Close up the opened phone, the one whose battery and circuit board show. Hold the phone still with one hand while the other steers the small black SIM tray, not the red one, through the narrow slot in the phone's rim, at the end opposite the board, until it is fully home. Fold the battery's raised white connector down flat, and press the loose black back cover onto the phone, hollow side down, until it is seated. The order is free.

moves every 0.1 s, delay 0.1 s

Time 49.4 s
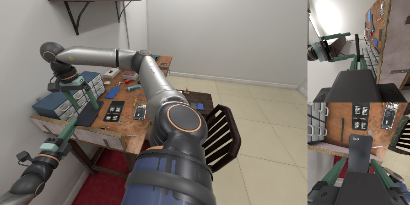C541 R423594348509600500599491495080e487545358 L414600334505500600499600500007e421567212

R500513499
R500510500
R502506500
R504503500
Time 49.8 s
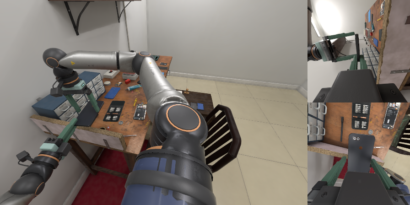C541 R423599348509600500599491495080e488547358 L414600334505500600499600500007e421567212

R503501500500500502500
R501501500500500504500
R500502500500500505500
R500503500501500506500
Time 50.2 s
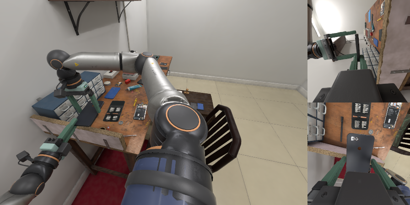C541 R424600348506600500600494495080e490547359 L414600334505500600499600500007e421567212

L499500500500500499500
R499500500
hold
hold
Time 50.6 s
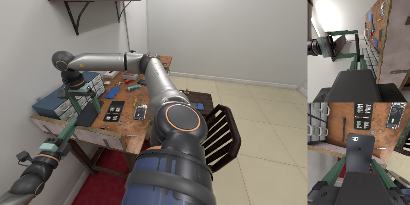C541 R424601348500600500600500495080e493548360 L414600334505500600500600500007e421567212

hold
R500500500500500501460
R500501500500500501460
R500500500500500500490
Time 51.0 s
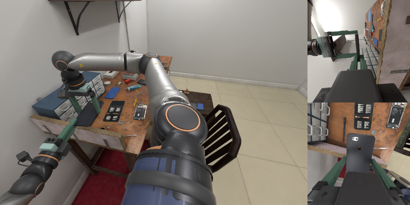C541 R423601348500600500600500495078e493548360 L414600334505500600500600500007e421567212

R500500500500500500490
R500500500500500500490
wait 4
L500500500500500500515
hold
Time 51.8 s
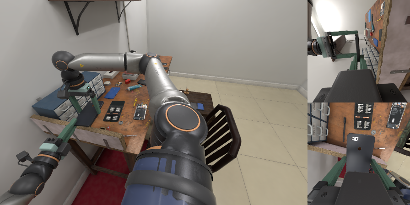C541 R423601348500600500600500495078e493548360 L414600334505500600500600500007e421567212

hold
hold
hold
hold
R500500503 L500500496
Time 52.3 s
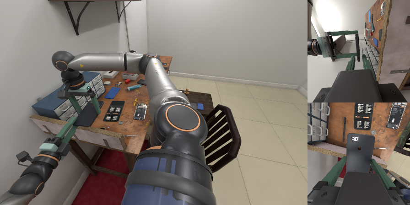C541 R423601348500600500600500495078e493548360 L414600334505500600500600500022e421567212

R501500506 L500500490
R504501512 L499500481
R508501519 L498500474
R514503527500501500500 L497499471
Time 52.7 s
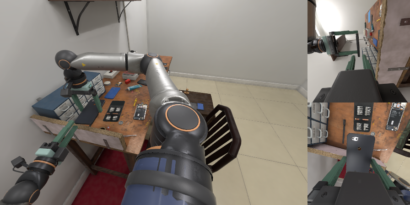C541 R425601353500600500600500495078e496548361 L414600327505500600500600500022e417566204

R520504532 L498499472
R526506536 L499500479
R529508537 L500500488
R529513536500501500500 L500500494
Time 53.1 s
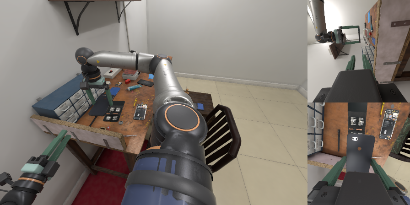C541 R436604368500600500600500494078e507550362 L413600318505500600500600500022e413566195

R528518534
R524526530
R523533528
R521537526500501500500
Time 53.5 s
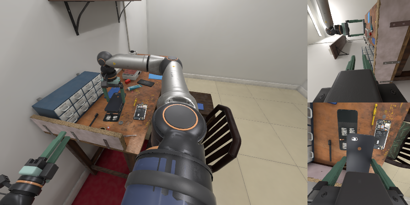C541 R445613380500600500600500493078e514552362 L413600317505500600500600500022e413566194

R520539526
R520540525501501500500
R520539524
R517535521500501500500
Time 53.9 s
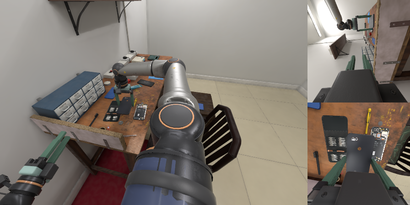C541 R455630392500600500600500492078e517553361 L413600317505500600500600500022e413566194

R515530519
R510521514
R507513508
R503506503
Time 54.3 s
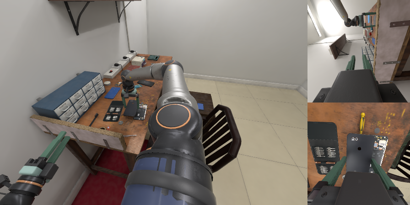C541 R460642399500600500600500491078e515555361 L413600317505500600500600500022e413566194

hold
hold
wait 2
R505500500501500499500
R511501499501500497500
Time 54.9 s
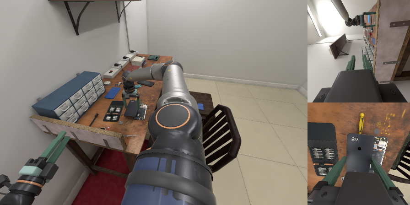C541 R461642399500600500600500491078e516555361 L413600317505500600500600500022e413566194

R519502497501500495500
R523503496502499493500
R522504497502500493500
R518506498502500494500
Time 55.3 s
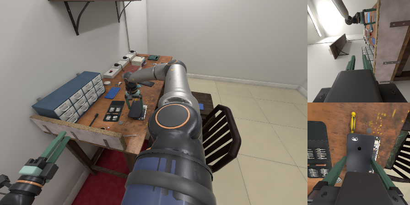C541 R468643398507600502599493492078e519555361 L413600317505500600500600500022e413566194

R510506499
R503505499
R501506500
R501508501
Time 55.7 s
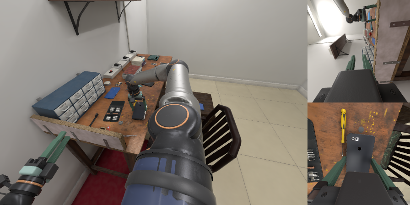C541 R473646398512599504599488492078e520555361 L413600317505500600500600500022e413566194

R503505502
R504502504
R504502504498500503500
R503504502497500506500
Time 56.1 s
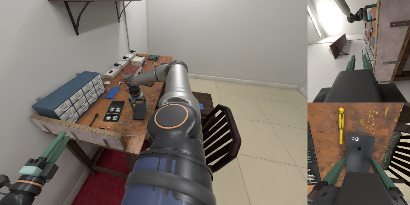C541 R474648399512599504599488492078e519555361 L413600317505500600500600500022e413566194

R503504502498500508500
R504504502498500507500
R502503501498500504500
hold
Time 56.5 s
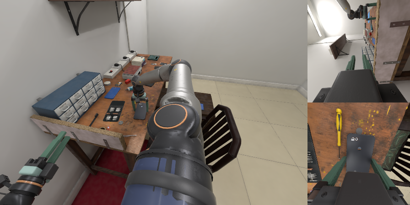C541 R475649400501600500600499492078e523554361 L413600317505500600500600500022e413566194

hold
R500505500
R500508500
R500511500
R500513500
